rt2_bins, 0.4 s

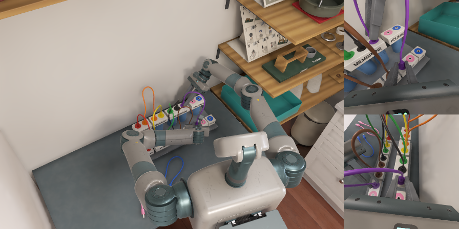R 777 -102 149, -14 58 -80, 97 24 0, 23. L 662 -142 73, 70 -31 -64, -41 -91 0, 23. Base. Camera -345 375 1559, 59 -21 -78, -30 -95 3

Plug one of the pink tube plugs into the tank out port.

0 132 108 186 130 128 124 210 87 151 165 134 141 135 209 128 128 128
